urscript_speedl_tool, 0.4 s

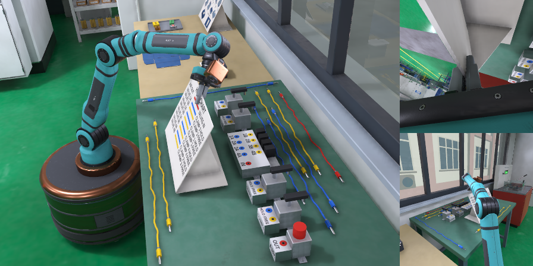R -52 747 1335, -35 75 -56, 85 50 14, 3. Base. Camera 1001, -4 55 83, 100 7 0

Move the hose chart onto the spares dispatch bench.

speedl(in_tool([0.081, -0.088, -0.166, -0.13, -0.14, -0.21]), a=5)
rq_move(246)
set_base([0.000, 0.000, 0.000])
